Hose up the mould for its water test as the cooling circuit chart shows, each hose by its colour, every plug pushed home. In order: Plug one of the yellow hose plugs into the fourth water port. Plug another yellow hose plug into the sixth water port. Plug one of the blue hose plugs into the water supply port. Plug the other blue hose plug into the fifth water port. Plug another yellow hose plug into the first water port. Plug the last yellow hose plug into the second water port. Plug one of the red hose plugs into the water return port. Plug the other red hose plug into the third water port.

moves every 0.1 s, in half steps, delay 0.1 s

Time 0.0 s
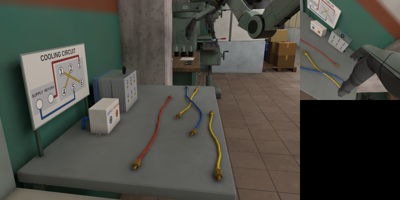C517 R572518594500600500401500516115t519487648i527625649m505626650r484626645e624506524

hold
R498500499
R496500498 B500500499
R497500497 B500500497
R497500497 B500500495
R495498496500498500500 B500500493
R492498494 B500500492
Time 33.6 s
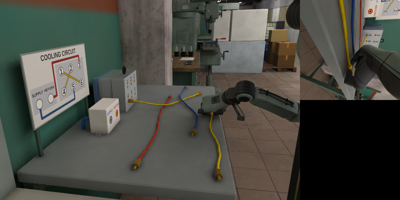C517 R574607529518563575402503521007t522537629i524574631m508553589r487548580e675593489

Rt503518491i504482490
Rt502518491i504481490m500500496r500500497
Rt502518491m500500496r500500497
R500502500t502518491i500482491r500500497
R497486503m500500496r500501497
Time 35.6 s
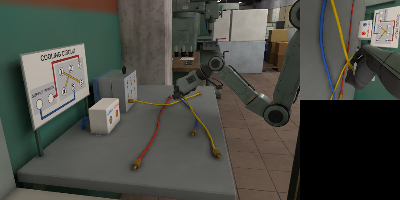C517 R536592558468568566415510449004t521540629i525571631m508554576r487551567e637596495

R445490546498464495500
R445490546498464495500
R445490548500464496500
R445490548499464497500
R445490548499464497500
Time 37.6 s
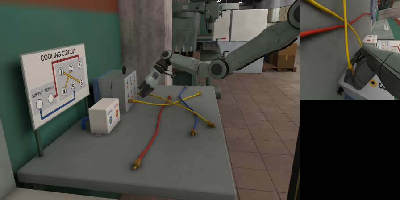C517 R487598588436572526480517404004t524539629i524571631m508554575r487552567e588554544

hold
Rm500499501r500500501
hold
hold
R496498500
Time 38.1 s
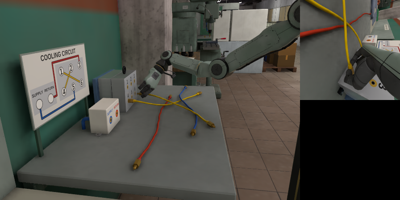C517 R487598588436572526480518404004t524539629i525571631m508554575r487552567e588554544

R490496498500498500500
R487496499500496500500
R488498502
R488498502499500502500
R488498502500500504500
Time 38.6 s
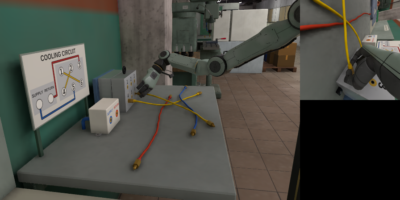C517 R484598588435572525482517403004t524539629i525571631m508554575r487552567e586551545

R490498502501498507500
R493498501502496512500t500511495
R490498502503496514500t500513493i502489494
R488498503504496515500t500515492i502487493
R487496505503498512500t500517491i502485492
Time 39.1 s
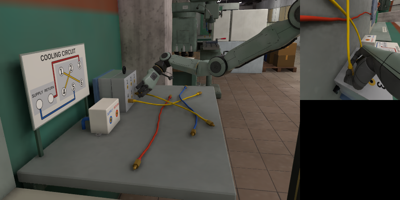C517 R482597589428565525482517403004t524539629i525571631m508554575r487552567e587551545

R487496505501498509500t500519490i502483491
R484494506t501521489i503481489
R479496508
R474496510502500501500
R468494513i502480488
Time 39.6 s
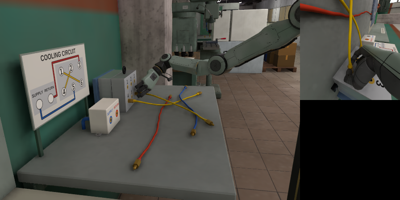C517 R480597590425561524483517403004t524540628i526571631m508554575r487552567e586550546

R482494507
R497494503
R502496501
R502496501
hold
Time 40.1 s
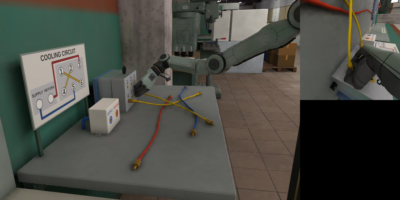C517 R478597590425561524483517403004t525540628i524572632m508554575r487552567e585548547

hold
R502498501t500513494i503486492
R503500499t500503499i501496499
R505500498t500499500i500501500
R505498498
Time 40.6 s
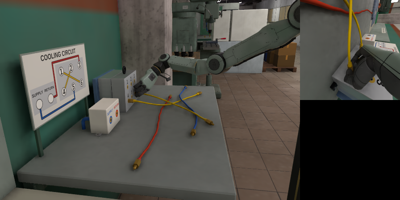C517 R478597590424561524483517403004t524540628i524572632m508554575r487552567e585548547

R504494500t500499499
R507488499t500499499i500501499
R512480497t500496500i499503499
R517474496t499493500i499508498m500499505r500498504
R526464490t499490501i499510499m500498508r500498506
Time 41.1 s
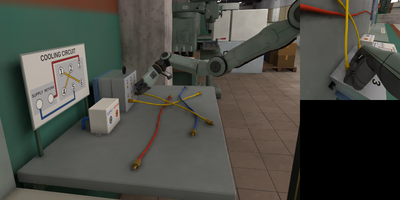C517 R480593589425561524483517403009t524537628i523576631m508554575r487552567e587551546

R533458479499502497500t498490500i499510499m500498509r500499506
R535464465498508495500t498492501i499507500m500500507r500499507
R532474455497514492500t499496500m500501506r500499506
R532482451497516488500m500501505r500498505
R528490445496522485500r500499503
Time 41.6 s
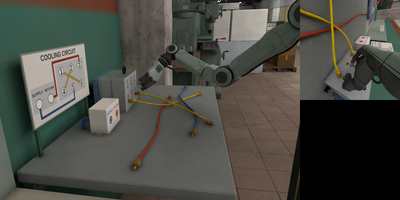C517 R489584583429564528477517404026t522525629i522588630m508552586r487550577e593562539

R527498438493528482500
R526500435491530481500
R523500436491530481500
R524502439489528480500
R525502441488528482500
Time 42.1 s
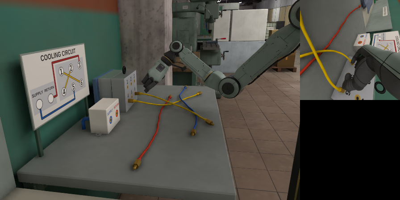C517 R497584566449577540456517412026t522525628i522588630m508553590r487549580e596573527

R525504441486530483500
R523504440486530483500
R525506441485530485500
R525504441484530487500
R525506441482530486500
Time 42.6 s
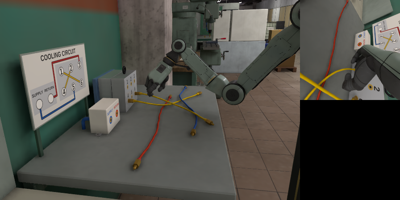C517 R505585550474588540435515426027t522525628i522588630m508553590r487549580e597577517

R526506444482530486500
R526508444481530488500
R526508444481530489500
R526506444480530491500
R526508444480528491500
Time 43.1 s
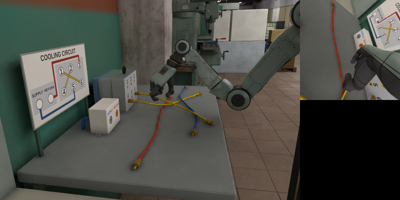C517 R514588531497596526416512448027t522525628i522588630m508553590r487549580e599581509

R528508445479528493500
R528508445478530495500
R530508445480530496500
R530510445480530496500
R530510445477530497500
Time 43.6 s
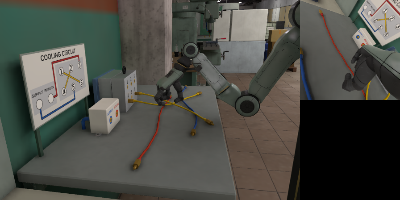C517 R523590515507600506404508472027t522525628i522588630m508553590r487549580e606586503

R530510445477530499500
R530508445478530501500
R530508445479530504500
R533510444479528504500
R533510444479528504500
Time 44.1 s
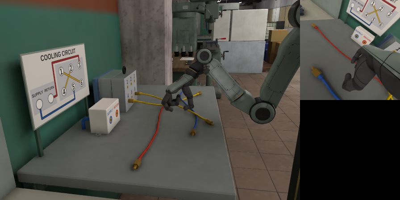C517 R531593498504599483400504500027t522525628i522588630m508553590r487549580e619592495

R533510444481528505500
R533512444482526506500
R533514444486522507500
R530518445489516504500
R523524457495508502500
